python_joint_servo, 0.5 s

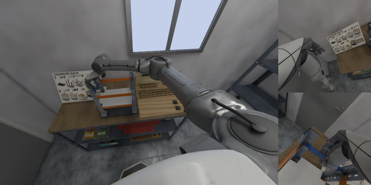R joints 76 26 -69 77 90 -53 -19, 710 80 1111, 2 1 -100, 20 98 1, 15, tips 16 35 134, 25 67 135, 7 66 135, -12 67 131. L joints 43 96 -8 121 90 -86 42, 537 443 1433, 0 0 -100, -100 0 0, 104, tips 9 10 133, 25 -112 135, 7 -113 135, -11 -113 131. Torso joints 902. Base. Head -23 47. Camera 130 -28 1600, 63 -27 -73, -39 -92 0
right.servo_j([1.329, 0.458, -1.198, 1.343, 1.567, -0.924, -0.325])
right.gripper.move(0.015)
right.move_thumb(0.016, 0.035, 0.134)
right.move_index(0.025, 0.067, 0.135)
right.move_middle(0.007, 0.066, 0.135)
right.move_ring(-0.012, 0.067, 0.131)
left.servo_j([0.757, 1.670, -0.138, 2.108, 1.576, -1.507, 0.738])
left.gripper.move(0.104)
left.move_thumb(0.009, 0.010, 0.133)
left.move_index(0.025, -0.112, 0.135)
left.move_middle(0.007, -0.113, 0.135)
left.move_ring(-0.011, -0.113, 0.131)
torso.move(0.902)
base.move(0.000, 0.000, 0.000)
head.move(-0.398, 0.819)

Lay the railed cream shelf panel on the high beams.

right.servo_j([1.389, 0.509, -1.185, 1.395, 1.616, -0.962, -0.292])
right.move_middle(0.006, 0.066, 0.135)
left.servo_j([0.768, 1.667, -0.141, 2.104, 1.578, -1.514, 0.736])
torso.move(0.900)
head.move(-0.400, 0.820)
